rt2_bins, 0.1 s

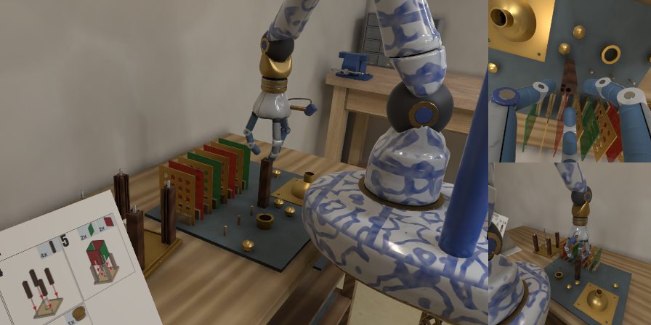R 384 -61 162, -1 0 -100, 25 97 -1, 39, tips 0 -28 147, 24 14 146, -24 14 146. Base. Camera -58 820 542, 46 -80 -39, -85 -52 6

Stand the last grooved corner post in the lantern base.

0 128 128 118 128 128 128 184 128 128 128 128 128 128 128 128 128 128 128 128
